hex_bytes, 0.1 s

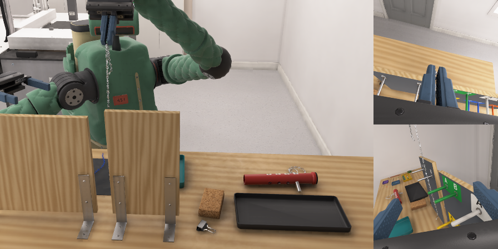R -420 407 1010, 91 7 -41, -41 -4 -91, 110. L -190 243 957, -2 65 -76, -100 0 2, 4. Camera 764, 1 44 90, 100 -1 0

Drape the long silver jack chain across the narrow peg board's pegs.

8008008008008008000008037FD7FB800800800FFF
